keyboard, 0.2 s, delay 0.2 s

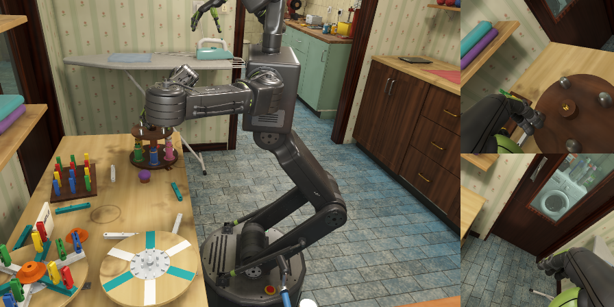R -94 230 1549, 0 100 0, -100 0 6, 96, tips 15 -12 123, 21 106 124, 4 106 125, -13 107 122, -28 104 102. L -228 491 1059, -2 100 3, 99 2 -16, 54, tips 15 -13 124, 24 -82 125, 6 -81 125, -10 -40 66, -22 -39 59. Base. Camera 1437, 3 49 87, 100 -5 0

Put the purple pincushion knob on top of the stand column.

L> a10 f17 s30 q7
